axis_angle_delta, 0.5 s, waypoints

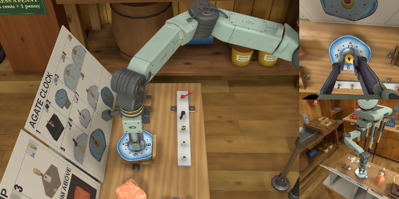R 654 427 54, 0 0 -100, 38 -92 0, 22. Camera 347 964 899, 29 -62 -73, -93 -37 -5

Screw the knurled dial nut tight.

position: 0.0 0.0 0.0; rotation: 0.00 0.00 -1.00 38.8; gripper: 0.0
